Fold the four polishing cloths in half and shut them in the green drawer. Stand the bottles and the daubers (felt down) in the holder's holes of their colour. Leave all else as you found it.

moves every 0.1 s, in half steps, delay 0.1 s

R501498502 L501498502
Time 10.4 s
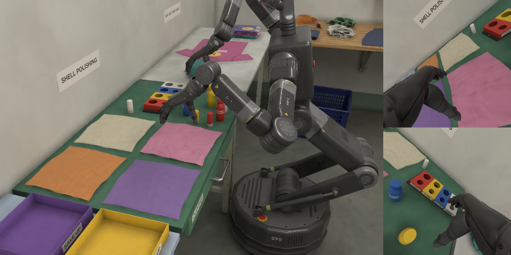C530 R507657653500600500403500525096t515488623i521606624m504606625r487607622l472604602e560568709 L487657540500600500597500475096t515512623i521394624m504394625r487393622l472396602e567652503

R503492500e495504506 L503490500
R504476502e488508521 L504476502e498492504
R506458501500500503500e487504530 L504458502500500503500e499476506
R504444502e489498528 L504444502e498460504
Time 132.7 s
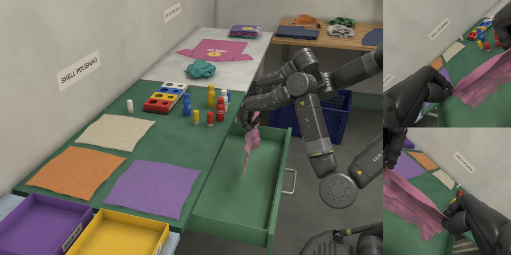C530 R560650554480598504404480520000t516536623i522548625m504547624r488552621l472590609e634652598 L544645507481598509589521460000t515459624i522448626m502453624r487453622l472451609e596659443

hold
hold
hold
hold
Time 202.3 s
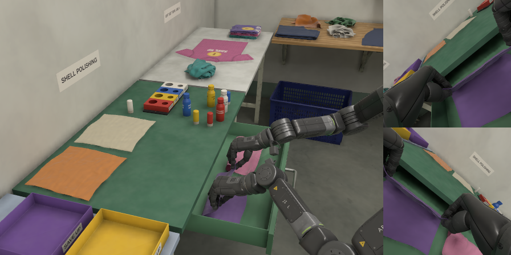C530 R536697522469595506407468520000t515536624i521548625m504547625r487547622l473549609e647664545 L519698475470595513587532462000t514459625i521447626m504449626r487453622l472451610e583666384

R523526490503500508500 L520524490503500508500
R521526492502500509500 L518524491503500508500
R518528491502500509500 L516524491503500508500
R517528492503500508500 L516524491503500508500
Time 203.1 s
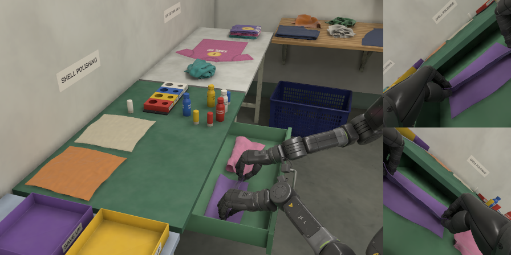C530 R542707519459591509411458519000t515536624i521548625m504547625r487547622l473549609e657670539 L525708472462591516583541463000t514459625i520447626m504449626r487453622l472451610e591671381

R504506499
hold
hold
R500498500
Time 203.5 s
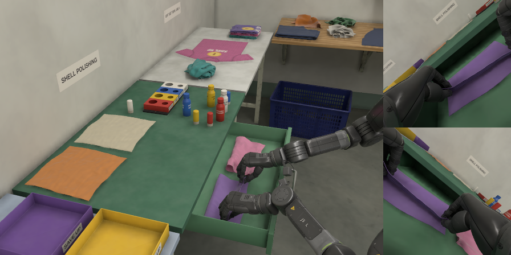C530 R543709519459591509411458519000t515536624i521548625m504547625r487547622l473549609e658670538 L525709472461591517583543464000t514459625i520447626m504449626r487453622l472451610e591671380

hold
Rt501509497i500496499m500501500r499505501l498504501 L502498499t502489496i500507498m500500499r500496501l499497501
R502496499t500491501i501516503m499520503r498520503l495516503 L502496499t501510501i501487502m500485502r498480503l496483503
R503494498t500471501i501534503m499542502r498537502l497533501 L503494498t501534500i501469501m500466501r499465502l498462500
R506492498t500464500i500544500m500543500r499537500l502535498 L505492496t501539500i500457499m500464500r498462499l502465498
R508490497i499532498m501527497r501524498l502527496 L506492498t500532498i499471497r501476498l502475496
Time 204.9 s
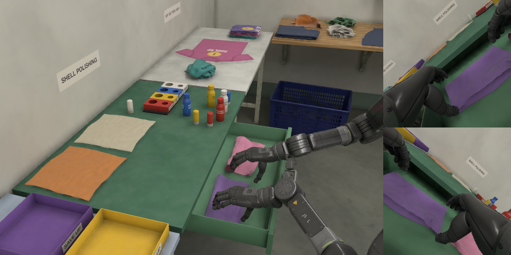C530 R545700518462592508410462520080t515499624i521594625m504595626r487595622l473593608e657668542 L527701471465592515585538463080t515501624i521406626m504405625r487405622l472405607e589670379

R486436498496500485500e452474526 L490436500494500485500
R474434499498500484500e438472521 L480432500492500483500
R464436502497500482500 L473432500492500483500
R457436499497500482500 L464436499492500483500
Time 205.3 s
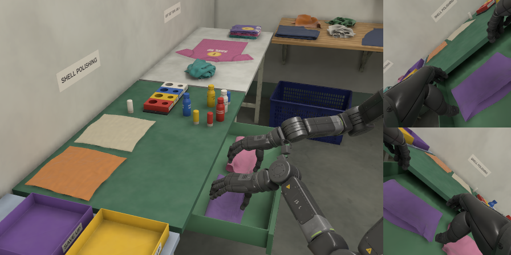C530 R541688518472596507406471520080t515499624i521594625m504595626r487595622l473593608e646663546 L525688471474596511588528461080t515501624i521406626m504405625r487405622l472405607e581665382

R454440499497500482500 L459440498494500485500e448460521
R450444497496500485500 L453444497494500485500
R446448498496500485500 L449448495495500486500
R446454495498500487500 L449456495495500486500
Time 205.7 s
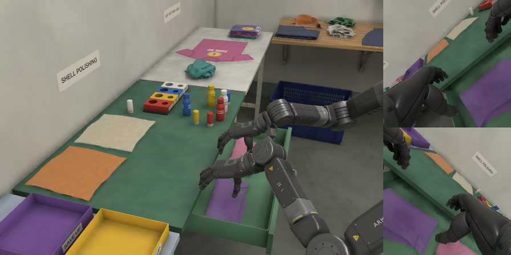C530 R531678518483598504404483521080t515499624i521594625m504595626r487595622l473593608e631657545 L516678471485599506590517460080t515501624i521406626m504405625r487405622l472405607e571657387

R451458494498500487500 L452460496494500489500
R460466497497500490500 L460468497496500491500
R472474499498500494500 L470474497498500494500
R482484499500500497500 L484484499499500496500
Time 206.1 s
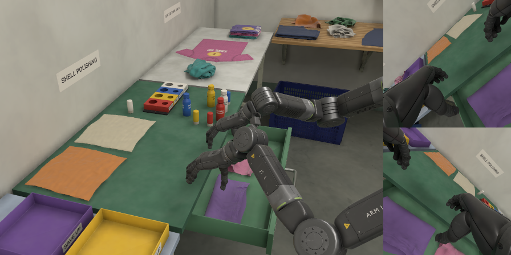C530 R523672518491600502403490521080t515499624i521594625m504595625r487595622l473593608e620652542 L508672471491600504591509460080t515501624i521406626m504405625r487405622l472405607e566651390

L494490499
hold
hold
hold
B505500500
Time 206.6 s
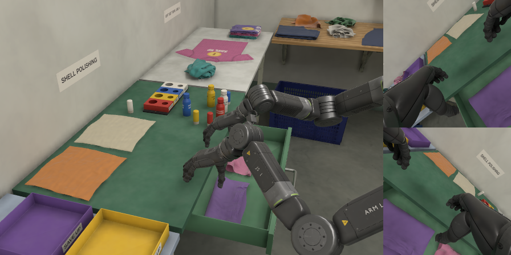C530 R522671518491600503403491521080t515499624i521594625m504595625r487595622l473593608e618651542 L507671471492600503591508460080t515501624i521406626m504405625r487405622l472405607e565650391

B514500500
B525500500
R496502501499500498500 B535500500
B543500500
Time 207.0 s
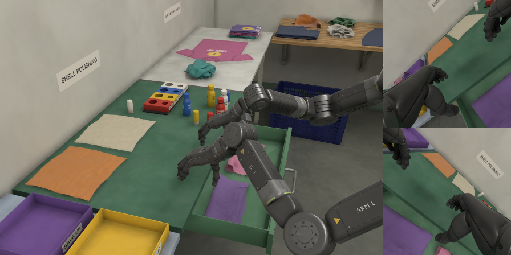C530 R514671520491600503403491521080t515499624i521594625m504595626r487595622l473593608e610651544 L499671473492600503591509460080t515501624i521406626m504405625r487405622l472405607e557650394

R496500501 B550500500
B555500500
B559500500
B561500500
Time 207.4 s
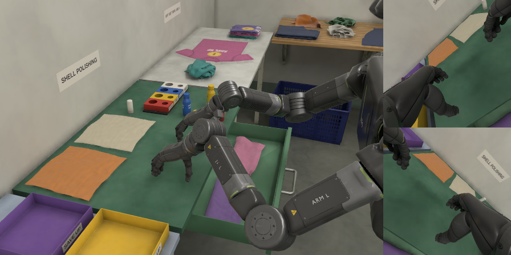C530 R492671527491600502403491521080t515499624i521594625m504595626r487595622l473593608e588651551 L477671480492600503591509460080t515501624i521406626m504405625r487405622l472405607e535650401

B561500500
B559500500
B556500500
B550500500
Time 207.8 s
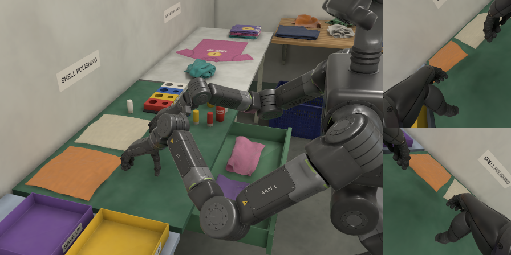C530 R468671535492600502403491521080t515499624i521594625m504595626r487595622l473593608e564651559 L453671488492600503591508460080t515501624i521406626m504405625r487405622l472405607e511650408

B542500500
B534500500
B525500500
B514500500
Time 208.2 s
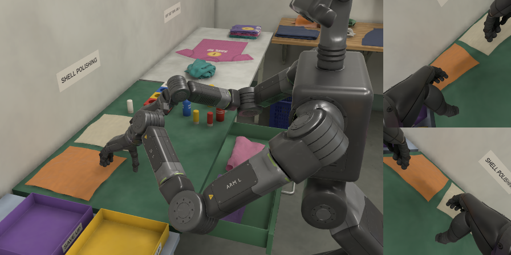C530 R453671540492600502403491521080t515499624i521594625m504595626r487595622l473593608e550651564 L438671492492600503591508460080t515501624i521406626m504405625r487405622l472405607e497650413

hold
hold
hold
hold
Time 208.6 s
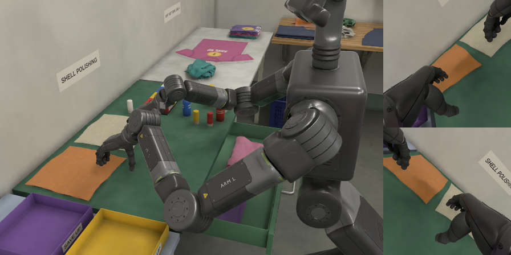C530 R453671540491600502403491521080t515499624i521594625m504595626r487595622l473593608e549651564 L438671493492600503591509460080t515501624i521406626m504405625r487405622l472405607e496650413

hold
hold
hold
hold
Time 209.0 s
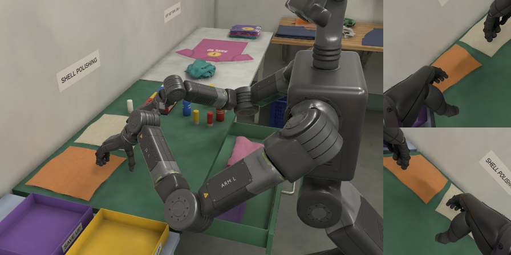C530 R452671540492600502403491521080t515499624i521594625m504595625r487595622l473593608e549651564 L437671493492600503591508460080t515501624i521406626m504405625r487405622l472405607e496650413

hold
hold
hold
L492500503500498500500t500504500i500496500m500496500r500496500l500496498
L482500509499496498500t500505500i500495500m500495500r500495500
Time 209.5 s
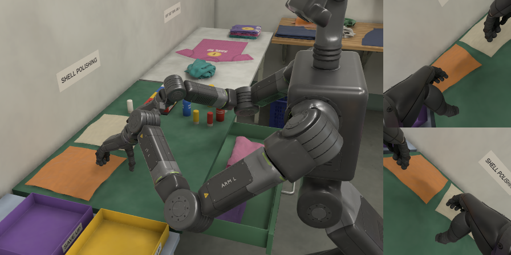C530 R452671540491600502403491521080t515499624i521594625m504595625r487595622l473593608e549651564 L437671493492600503591508460080t515501624i521405626m504405625r487405622l472405607e496650414

L468502514499494496500l500496498
L459502518499494496500
L453504520499494496500
L447504522496492495500
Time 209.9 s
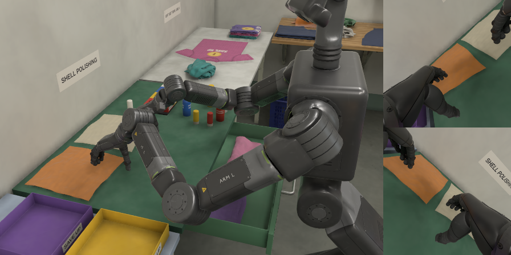C530 R452671540491600502403491521080t515499624i521594625m504595626r487595622l473593608e549651564 L431672496495600502593506463090t515506624i521401626m503401625r487400622l473402606e493646420

L445506523498490494500
L448510524499490496500
L451516521499494498500
L453522520
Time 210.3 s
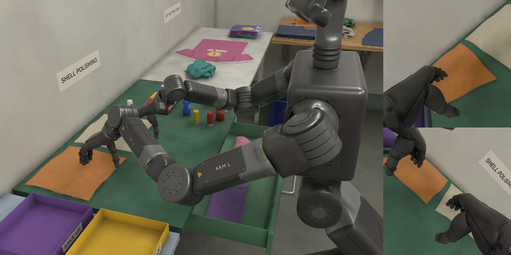C530 R452671540491600502403491521080t515499624i521594625m504595625r487595622l473593608e549651564 L420674501499600501595501469090t515506624i521401626m503401625r487400622l473402606e491639431

L457528519
L462532519
L472534513e498466541
L480534507e498470531
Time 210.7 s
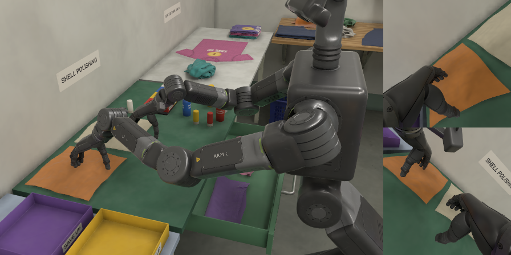C530 R452671540491600502403491521080t515499624i521594625m504595625r487595622l473593608e549651564 L412680505499600500595501469090t515506624i521401626m504401625r487400622l473402606e491633441

L487528502e498478521
L494522502e500486517
L499516498e501492512
L502514499e502494509
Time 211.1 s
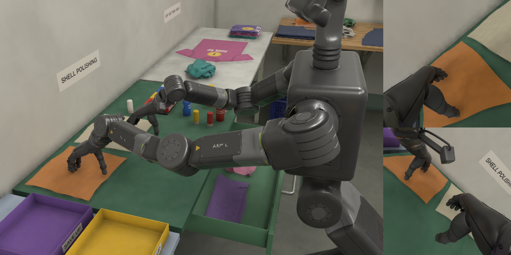C530 R453671540492600502403491521080t515499624i521594625m504595625r487595622l473593608e549651564 L409686506499600500595501469090t515506624i521401626m504401625r487400622l473402606e491630444

L503512498e502494509
L502508499e500496507
Le501496504
L503504498
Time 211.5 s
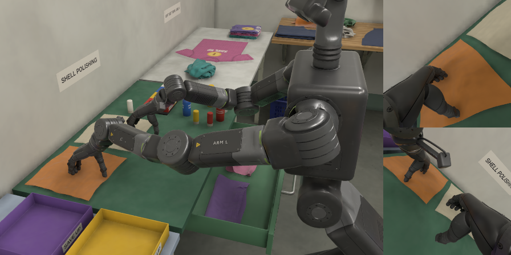C530 R453671540491600502403491521080t515499624i521594625m504595625r487595622l473593608e549651564 L409688506499600500595501469091t515507624i521401626m504401625r487400622l473402606e491629445

hold
Lt501499501
Lm501500500
Lt501493500i500505500m501506500r500504500l500505502
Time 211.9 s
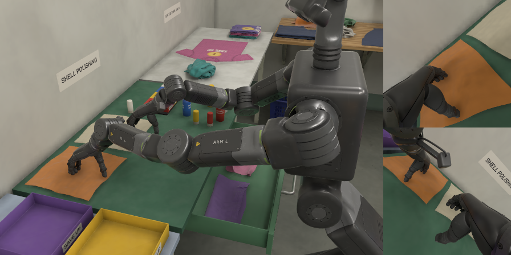C530 R453671540491600502403491521080t515499624i521594625m504595626r487595622l473593608e549651564 L409688506499600500595501469090t515506625i521401626m504401625r487400622l473402606e491628445

Lt500489500i500511500m500511500r500510500l500511504
Li500511500m500512500r500511500l500512503
Lt501501500i500511500m500512500r500511500l499512501
Li500511500m500512500r500511500l499506499
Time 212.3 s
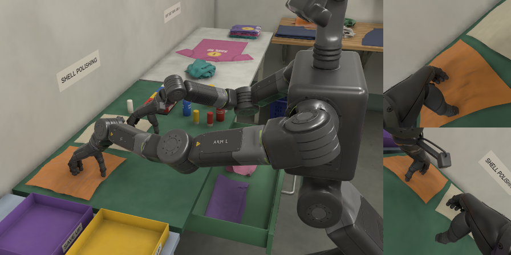C530 R453671540491600502403491521080t515499624i521594625m504595626r487595622l473593608e549651564 L409688506499600500595501469074t514501624i521413626m504411625r487412622l473418611e491629445

Li500511500m500512500r500511500
Lt500498500i500499500m500501500r500505500l500497499
L505504496t500491501i500500499m500499500r500503499l500498500
Lt501485500i500503499m500500499l500500499
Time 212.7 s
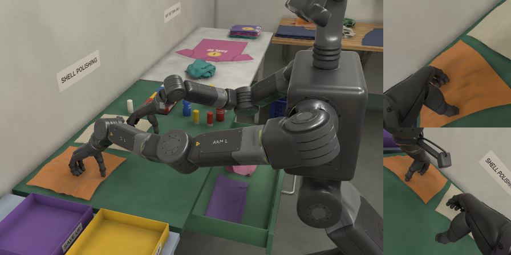C530 R453671540491600502403491521080t515499624i521594625m504595625r487595622l473593608e549651564 L409688506499600500595501469067t514501624i521419625m504419625r487421622l472419609e491629445

Lt501483500i500505499r500501500l500501500
Lm500502500l500501500
Lt501485500i500505500m500504500r500503500l500503500
Lt501485500i500505500m500505500r500505500l500505500
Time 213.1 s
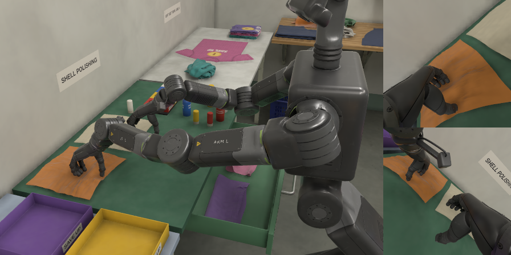C530 R453671540491600502403491521080t515499624i521594625m504595626r487595622l473593608e549651564 L409688506499600500595501469056t514494624i521425625m504421625r487423622l472421609e491628445

Lt501500500i500501501m500503501r500502500l500502500
Lt501496500m500500501r500504500l500503500
Lt501491499i500502500m500501500l500503500
Lt501485499i500506499m500502499r500504500
L502498499500500500500t501483499i500507499m500503499r500503500l500503500
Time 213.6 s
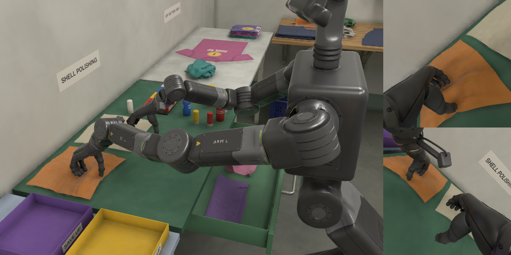C530 R453671540491600502403491521080t515499624i521594625m504595626r487595622l473593608e549651564 L409688506499600500595501469050t514491624i521428625m504425625r487428622l472426609e491628445

Lt501484499i500506499m500504500r500503500l500503500
Lt501487499i500506500m500505500r500504500l500505500
Lt501492499i500506500m500506500r500506500l500506500
Lt501492499i500506500m500506500r500506500l500506500
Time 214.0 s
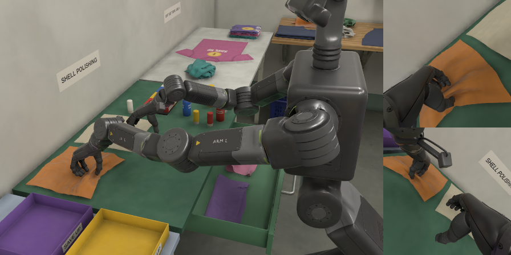C530 R452671540491600502403491521080t515499624i521594625m504595626r487595622l473593608e549651564 L409688506499600500595501469027t515475623i521436624m504430625r487433622l472431609e491628445

Lt500497500m500505500r500506500l500506500
Lm500504500r500505500l500505500
Lt500502500i500501500m500503500r500505500l501505500
Lt500501500i500501500r500504500l501504500
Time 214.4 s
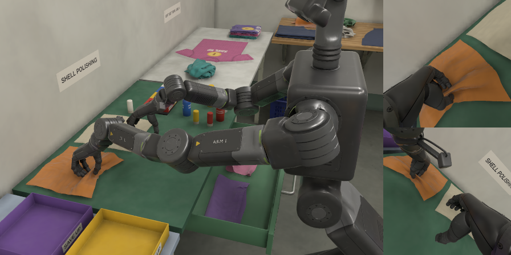C530 R452671540491600502403491521080t515499624i521594625m504595626r487595622l473593608e549651564 L409688506499600500595501469017t516471623i521441624m504436625r487440622l472438609e491628445

Lt500502500r500503500
Lt500502501
Lt500500501i500501500m500501500l500501500
Lt500495500i500503500m500502500
L503500498t500490498i500506499m500504499r500501500l500501500
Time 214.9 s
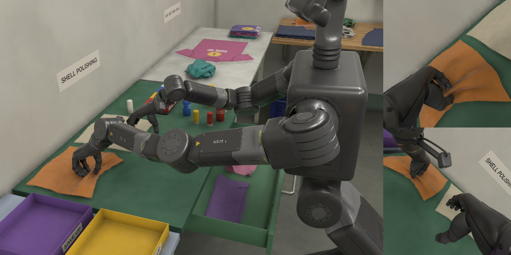C530 R453671540491600502403491521080t515499624i521594625m504595626r487595622l473593608e549651564 L409688506499600500595501469017t516472624i521442624m504437625r487443622l473442609e491628445

Lt500489497i500506498m500505499r500502500l500502500
Li500506499r500503500l500503500
Lt501494498m500503500r500503500
Ll500502500
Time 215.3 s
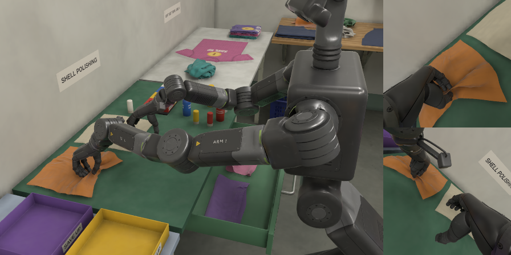C530 R453671540491600502403491521080t515499624i521594625m504595626r487595622l473593608e549651564 L409688506499600500595501469005t516464622i521446624m504443624r487446622l473444609e491628445

Lt500495499i499505499m500502500r500502500l500502500
Lt500495499m500502500r500502500l500502500
Lt500494499i499506498m500502500r500502500l500502500
Lt501493499m500502500r500502500l500502500
Lt501493498i500507498m500502500r500502500l500502500
Lt501493498m500502500r500502500l500502500
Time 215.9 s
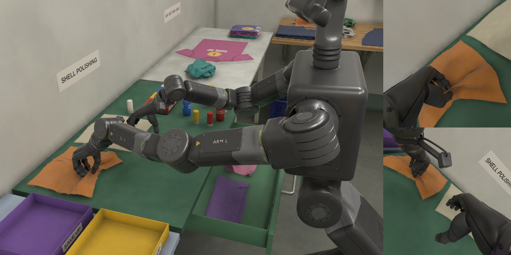C530 R453671540491600502403491521080t515499624i521594625m504595625r487595622l473593608e549651564 L409688506499600500595501469001t515463623i521447625m504446624r487450622l472448609e491628445

Lt501493498i500508498m500502500r500502500
Lt501492498l500502500
Lm500502500r500502500
Lt500491497i499508497
Lt500490497i499509497m500502499
Lm500502499
hold
Lm500502500
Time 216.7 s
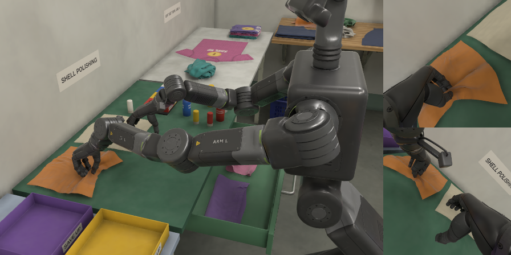C530 R453671540491600502403491521080t515499624i521594625m504595626r487595622l473593608e549651564 L409687506499600500595501469000t516463624i521448626m504449624r487453622l472451609e491628445

L506500495i499509497
L511496494t501489497
L517492492
L526488491i499510496m500502499
L535488486t500490496e491524447
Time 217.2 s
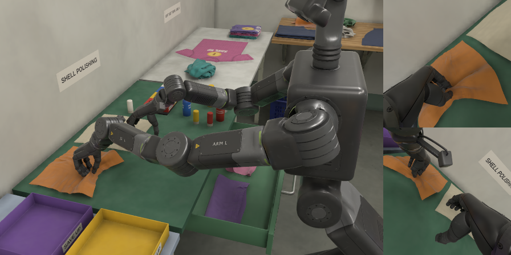C530 R452671540491600502403491521080t515499624i521594625m504595626r487595622l473593608e549651564 L411687505499600500595501469000t516461623i521448626m504450624r487453622l472451609e490631440

L544492482e494526442
L547494483
L548494484t501490497
L540498487
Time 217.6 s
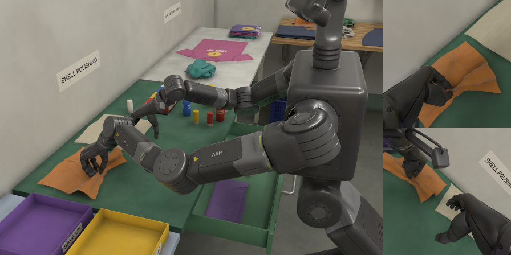C530 R452671540491600502403491521080t515499624i521594625m504595626r487595622l473593608e549651564 L419685503499600500595501469000t516462623i521448626m504450624r487453622l472451609e489637429

L532498489
L520498493
hold
hold
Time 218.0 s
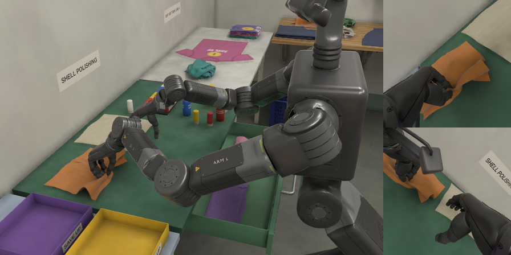C530 R453671540491600502403491521080t515499624i521594625m504595625r487595622l473593608e549651564 L424685501499600500595501469000t516461623i521448626m504450624r487453622l472451609e490639425

hold
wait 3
L502496499t500492497i499509497m500501500r500499500l500499500
L503492498t500504500i500496500m500489502r499487502l497489503
L506488498t499522501i500482501m500476502r499469502l497475503
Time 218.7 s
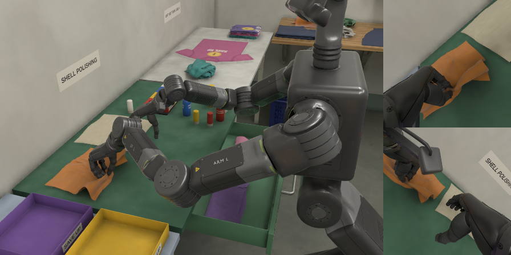C530 R452671540491600502403491521080t515499624i521594625m504595626r487595622l473593608e549651564 L424685501499600500595501469000t515462623i521448626m504448625r487450622l471448610e490639425

L505486496t500531501i500469501m500466501r498464499l500467500
L505484496i500470499r501474498l503474498
L505480496m500485499l502485497
L505478496r502495499l502493498
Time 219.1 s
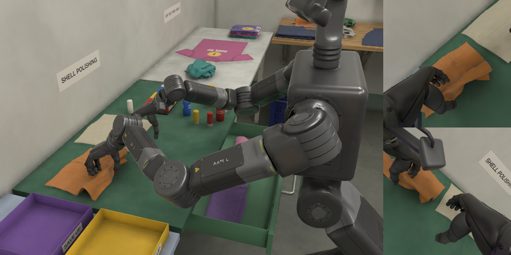C530 R452671540491600502403491521080t515499624i521594625m504595626r487595622l473593608e549651564 L425682501499600500595501469061t515491624i521416626m504415626r487415622l472414610e489639424

L502478493500502500500
L503474490r500499500
L502470486500504500500
L501472482500504500500
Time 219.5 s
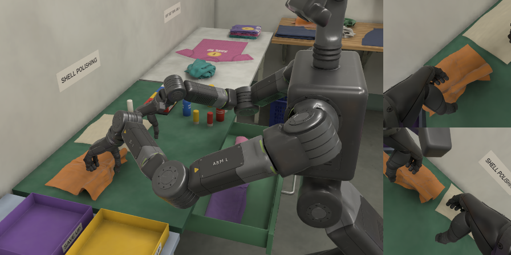C530 R452671540491600502403491521080t515499624i521594625m504595625r487595622l473593608e549651564 L425678499499600500595501468064t515493624i521414625m504413625r487412622l473411609e488637422

L499474476500506500500
L496482471
L494486465500504500500
L494492462502504499500
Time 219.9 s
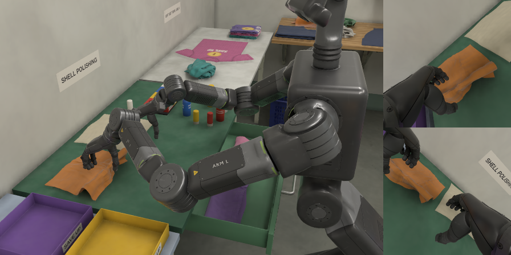C530 R452671540491600502403491521080t515499624i521594625m504595626r487595622l473593608e549651564 L424674494499600500594501465065t515493624i521414625m504413625r487413622l473411609e488637417

L496494461500504500500
L495494464500504500500
L496494468500504500500e497496470
L496494475e496494475
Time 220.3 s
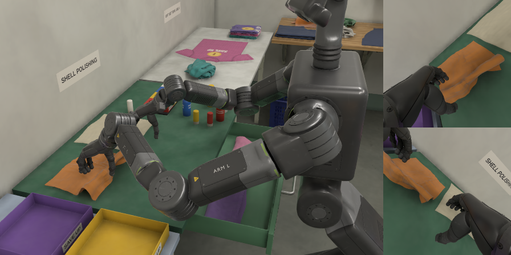C530 R452671540491600502403491521080t515499624i521594625m504595625r487595622l473593608e549651564 L423673487499600500593501462065t515493624i521414625m504413625r487413622l473411609e487637411

L498496481
hold
hold
hold
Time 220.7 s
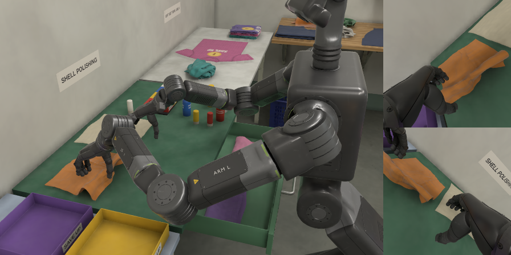C530 R452671540491600502403491521080t515499624i521594625m504595625r487595622l473593608e549651564 L423673485499600500592501462065t515493624i521414625m504413625r487413622l473411609e487636408

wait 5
R486494485502500513500t500505500i500495500m500495500r500494500l500494501 L500494493505502514500t500495500i500505500m500505500r500505500l500505500
R474492472505500524500t500511500i500489500m500489500r500489500 L495492486511502524500i500503500m500501500
R468492461506500531500t500512500i500489500m500488500r500488500l500495501 L494492482513502530500t500498500m500502500r500501500l500501500
R470494463506500531500t500503500i500499500m500499500r500495500l499500499 L494494482513502530500t500499500i500501500m500501500r500501500l499500500
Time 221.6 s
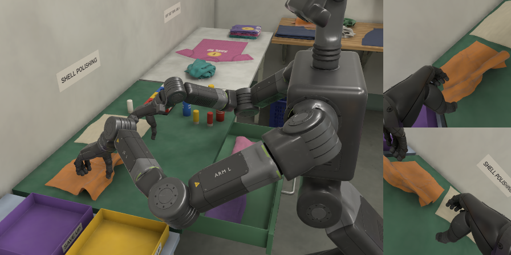C530 R449670537482598504404481521065t515506625i521586625m504587626r487587622l474585610e549653561 L421673483489599505591512461058t515489624i521417625m504416625r487417622l473416609e489639403

R474500465506500528500t500507500i500497500m500499500r500497500l499500499 L496496485512502529500t500494500i500504500m500503500r500501500
R476502471506500528500t500502500i500498500m500498500l499503498 L495498486512502526500t500499500i500501500m500501500l500501500
R477506472506500525500t500503500i500497500m500497500l499502498 L493500490511502524500m500501500
R478508477505500524500t500499500l499507498 L493504490510500523500i500499500m500501500
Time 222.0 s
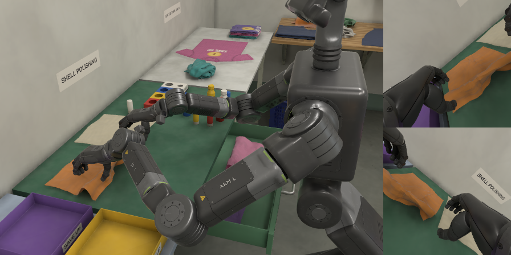C530 R442670531464593508409463520056t515512625i521582626m504584626r488583622l474582611e550658556 L419672481471595513587531462053t515486624i521419625m504417625r487417622l472415609e493644396

R479510478504500519500m500499500l499501499 L494504492510500520500
R481512482503500518500l499501499 L493504490509500518500
R481512484502500516500 L492506493508500517500
R480512487502500513500l500499500 L495508496506500515500
